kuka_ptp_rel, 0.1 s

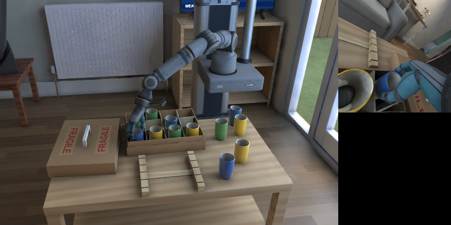R joints 31 71 -39 60 73 31 -48, 474 -475 535, 0 -1 -100, 73 -68 0, 49, tips 13 8 104, 17 69 105, 4 69 105. Torso joints 265. Base. Camera 1572 -478 1256, -86 11 -49, 12 99 0

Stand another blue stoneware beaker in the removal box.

GRIP(51.4)
